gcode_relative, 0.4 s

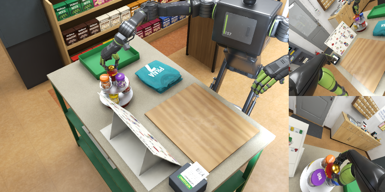R 617 -438 1067, 0 1 -100, 74 -68 -1, 24, tips 14 27 124, 24 67 125, 6 66 125, -10 40 61, -21 39 55. L 466 270 1202, -1 0 -100, -77 64 1, 96, tips 15 12 123, 21 -106 124, 4 -106 125, -13 -107 122, -28 -104 102. Base. Camera 1328 367 1955, -53 -44 -73, -60 80 -6

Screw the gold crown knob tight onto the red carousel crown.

T1 G91 G1 X0.1 Y1.0 Z-0.7 A-0.1 B-0.1 C-28.5 S9.8
T1 M100 (thumb) -1.6 -9.3 1.9
T1 M100 (index) 0.9 5.6 1.1
T1 M100 (middle) 0.1 3.9 0.8
T1 M100 (ring) 0.1 0.0 1.0
T1 M100 (little) 0.0 0.4 -0.9
T2 G91 G1 X0.6 Y1.3 Z-0.5
